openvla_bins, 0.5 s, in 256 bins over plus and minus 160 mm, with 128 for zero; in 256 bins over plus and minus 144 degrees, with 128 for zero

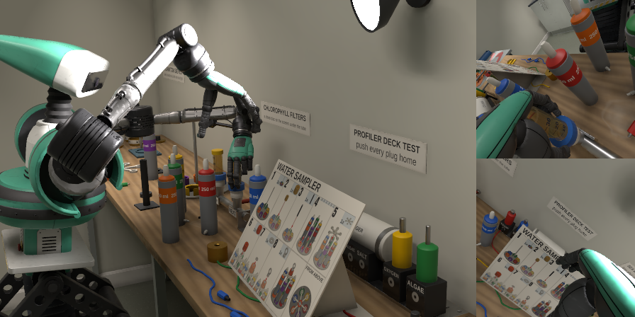R -24 -63 1288, 4 97 23, 91 -13 39, 96, tips 15 -12 123, 21 106 124, 4 106 125, -13 107 122, -28 104 102. L -4 71 1815, 5 97 23, 17 -24 96, 46, tips 14 -16 124, 24 -78 126, 6 -77 126, -10 -43 56, -22 -42 50. Base. Camera 623, -4 -97 -23

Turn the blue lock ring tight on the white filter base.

128 128 128 128 128 128 255 128 128 128 128 128 128 128 128 128 128 128 128 128 128 128 128 127 130 126 80 117 157 128 133 128 127 122 128 128 121 128 128 130 131 128 129 132 128 128 128
